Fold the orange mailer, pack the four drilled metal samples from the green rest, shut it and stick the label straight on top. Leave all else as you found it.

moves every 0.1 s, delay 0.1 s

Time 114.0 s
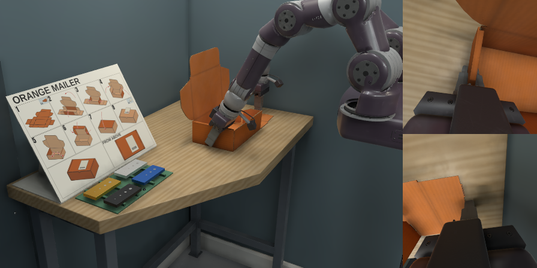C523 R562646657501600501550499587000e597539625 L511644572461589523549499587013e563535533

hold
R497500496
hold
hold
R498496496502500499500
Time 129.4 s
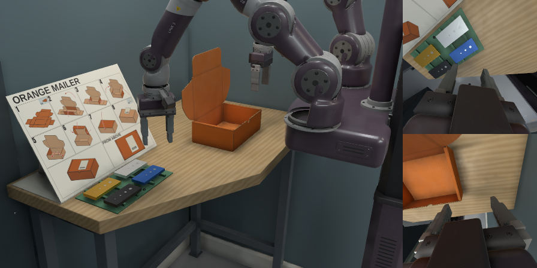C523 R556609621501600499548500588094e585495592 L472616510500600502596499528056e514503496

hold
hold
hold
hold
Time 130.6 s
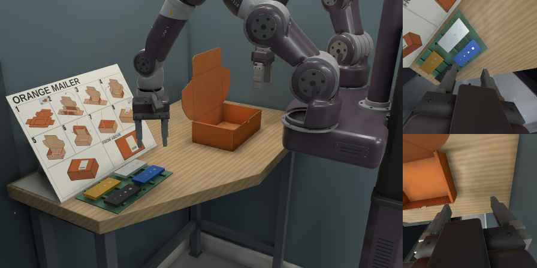C523 R561609631500600499548501588094e586496597 L469619511501600502599499512056e509506496

R507498507 L495510503500519501500
R501498500 L496511502500518500500
R500499499 L496512501500518500500
L497512501499518501500
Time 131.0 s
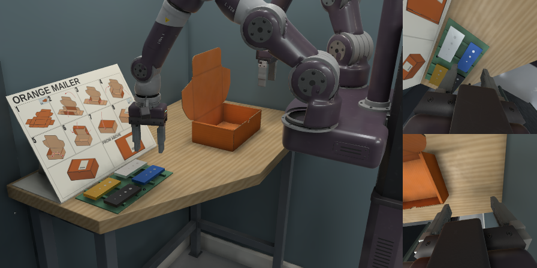C523 R565609637500600499547501588094e588497600 L467624512500600501599500485056e506510498

L499512501499518501500
L501512500500518500500
L501511499500516500500
L500507499500510501500
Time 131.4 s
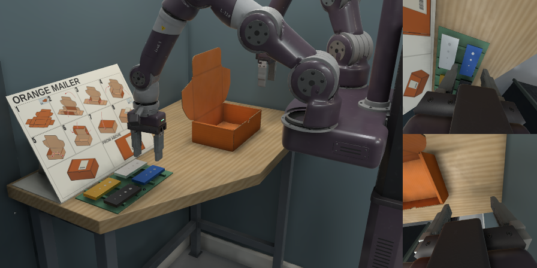C523 R565609637500600499547501588094e588497600 L466629513501600500591499459056e504514499

hold
hold
L501499499500500500500
hold
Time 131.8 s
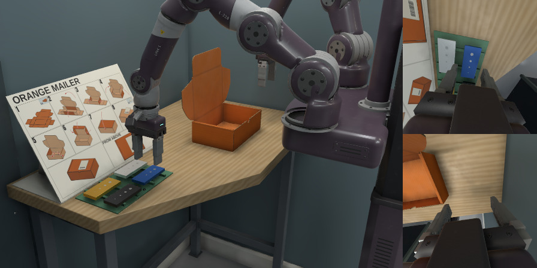C523 R565609637500600499547501588094e588497600 L466631513500600500587500451056e503515500

L501501499
L502511499
L504522498
L503527498
L502526498
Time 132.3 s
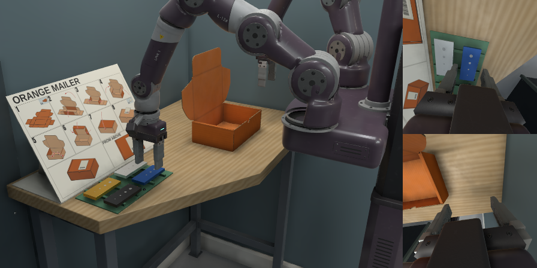C523 R565609637500600499547501588094e588497600 L467635513500600500587500451056e501519500

L501517499
hold
hold
L501498499500500500460
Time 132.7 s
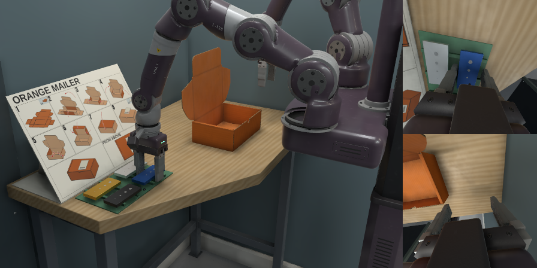C523 R565609637500600499547501588094e588497600 L467644512500600500587500451056e498524501

L501499499500500500460
L501499499500500500460
L501499500500500500490
L501499500500500500490
L501499500500501500490
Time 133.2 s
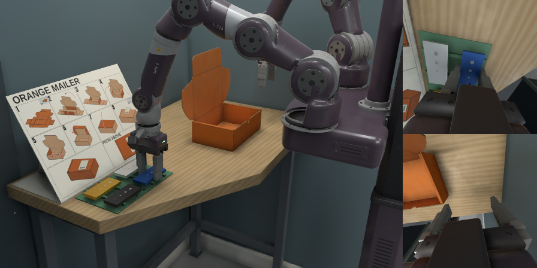C523 R565609637500600499547501588094e588497600 L467643512500600500587500451043e498524501

hold
hold
L500478499500492500500
L502459501500484501500
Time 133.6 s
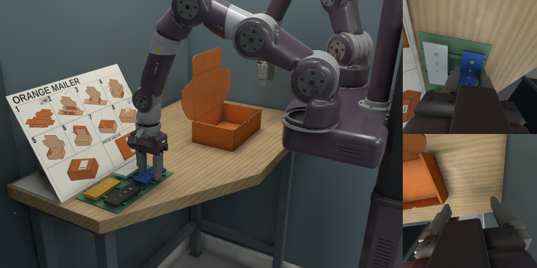C523 R565609637500600499547501588094e588497600 L467643512500600500587500450043e498524501

L509457510501481501500
L520469521500481500500
L528480531500481499500
L533487538500481499500
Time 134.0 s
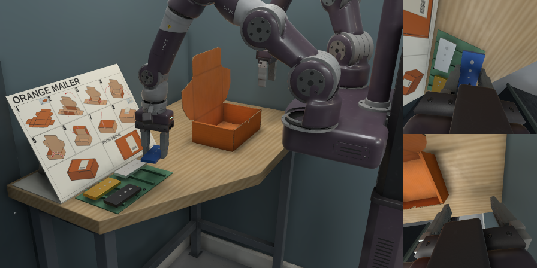C523 R565609637500600499547501588094e588497600 L472628518499600500597501476043e506512502

L536490541501480499500
L538490541501480499500
L538489540501481499500
L537489540501481500500
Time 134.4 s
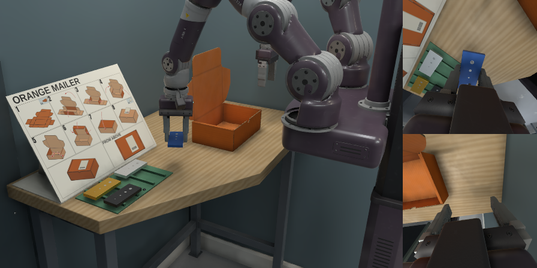C523 R565609637500600499547501588094e588497600 L487624535499600499600501504043e516507512

L537490541501480500500
L537490541501480499500
L536492542501481499500
L534493543501481499500
